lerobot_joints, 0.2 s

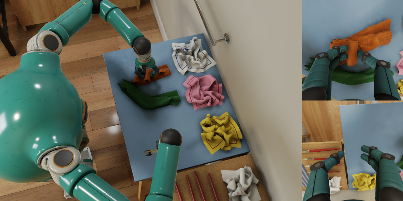R joints 113 84 -84 123 99 -80 -27, 429 -237 881, -1 0 -100, -1 100 0, 40, tips 0 -29 145, 12 28 147, -12 28 147. L joints 78 64 -54 117 -108 87 46, 479 182 789, 13 -5 -99, 92 -36 14, 22, tips 0 20 146, 12 -19 146, -12 -19 147. Torso joints 391. Base. Camera 228 -532 2180, 15 38 -91, 96 -27 5
{"right_j1.pos": 112.6, "right_j2.pos": 84.0, "right_j3.pos": -83.8, "right_j4.pos": 123.3, "right_j5.pos": 99.2, "right_j6.pos": -80.1, "right_j7.pos": -26.8, "right_grip.pos": 32, "right_thumb_x.pos": 0.0, "right_thumb_y.pos": -29.2, "right_thumb_z.pos": 145.2, "right_index_x.pos": 11.5, "right_index_y.pos": 28.2, "right_index_z.pos": 146.7, "right_middle_x.pos": -11.5, "right_middle_y.pos": 27.9, "right_middle_z.pos": 147.0, "left_j1.pos": 78.3, "left_j2.pos": 64.3, "left_j3.pos": -53.7, "left_j4.pos": 116.8, "left_j5.pos": -107.9, "left_j6.pos": 87.4, "left_j7.pos": 46.2, "left_grip.pos": 17, "left_thumb_x.pos": 0.0, "left_thumb_y.pos": 19.7, "left_thumb_z.pos": 145.5, "left_index_x.pos": 11.5, "left_index_y.pos": -18.9, "left_index_z.pos": 146.4, "left_middle_x.pos": -11.5, "left_middle_y.pos": -18.9, "left_middle_z.pos": 146.8, "t1.pos": 390.6, "forward.pos": 0.0, "left.pos": 0.0, "turn_left.pos": 0.0}

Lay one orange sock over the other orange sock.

{"right_j1.pos": 112.6, "right_j2.pos": 84.0, "right_j3.pos": -83.8, "right_j4.pos": 123.3, "right_j5.pos": 99.2, "right_j6.pos": -80.1, "right_j7.pos": -26.9, "right_grip.pos": 32, "right_thumb_x.pos": 0.0, "right_thumb_y.pos": -29.9, "right_thumb_z.pos": 144.9, "right_index_x.pos": 11.5, "right_index_y.pos": 28.8, "right_index_z.pos": 146.5, "right_middle_x.pos": -11.5, "right_middle_y.pos": 28.1, "right_middle_z.pos": 146.9, "left_j1.pos": 78.8, "left_j2.pos": 63.8, "left_j3.pos": -53.9, "left_j4.pos": 116.0, "left_j5.pos": -107.2, "left_j6.pos": 88.0, "left_j7.pos": 45.9, "left_grip.pos": 16, "left_thumb_x.pos": 0.0, "left_thumb_y.pos": 18.2, "left_thumb_z.pos": 145.5, "left_index_x.pos": 11.5, "left_index_y.pos": -18.9, "left_index_z.pos": 146.4, "left_middle_x.pos": -11.5, "left_middle_y.pos": -17.9, "left_middle_z.pos": 147.3, "t1.pos": 390.5, "forward.pos": -0.1, "left.pos": 0.0, "turn_left.pos": 0.0}
